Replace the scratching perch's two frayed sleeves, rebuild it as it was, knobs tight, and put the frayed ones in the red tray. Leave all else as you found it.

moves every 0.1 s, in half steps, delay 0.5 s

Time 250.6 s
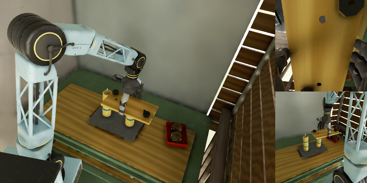C540 R508692459501600500541500591134t500420677i530577679m500577679r470577678e440573380

R480518543
R489524526
R496526511
R498524501
R502514499
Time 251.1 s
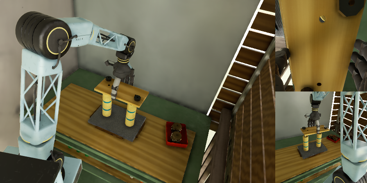C540 R497691482500600499541500591134t500420677i530577679m500577679r470577678e441576392

R502504499
hold
hold
R499498498
R499502498
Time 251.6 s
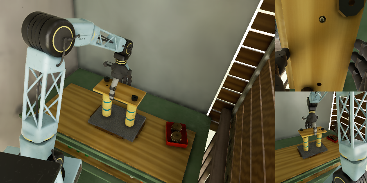C540 R496697485500600500541500591134t500420677i530577679m500577679r470577678e442577396

R499504496
R500508497
R499508498
R500510500
R500508500
R500508500
R500508500
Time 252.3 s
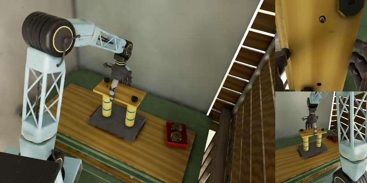C540 R496698485500600500541500591134t500420677i530577679m500577679r470577678e442577396

R500508500
R500508500
R499508498
R499508498
R500508500
